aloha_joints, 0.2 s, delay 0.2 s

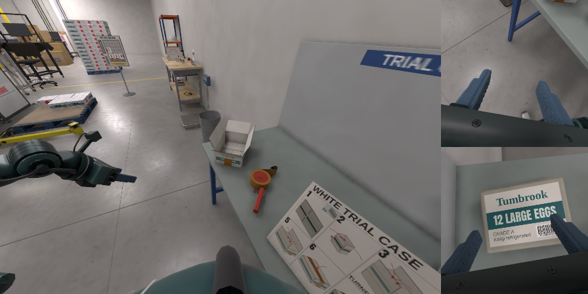R joints 59 85 -89 63 76 -81 -51, 231 -727 164, -43 -28 -86, -56 83 1, 100. L joints 59 91 -67 125 -101 49 12, 429 337 292, 52 -24 -82, -42 -91 0, 66. Torso joints 506. Base. Camera 115 3 667, 79 3 -62, 4 -100 0
[1.026, 1.590, -1.171, 2.183, -1.769, 0.847, 0.216, 0.60, 1.024, 1.491, -1.550, 1.098, 1.330, -1.411, -0.891, 0.91, 0.506, 0.000, 0.000, 0.000]

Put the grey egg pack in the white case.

[1.025, 1.587, -1.172, 2.178, -1.766, 0.847, 0.212, 0.60, 1.025, 1.489, -1.549, 1.098, 1.327, -1.415, -0.889, 0.91, 0.506, -0.014, -0.008, 0.000]
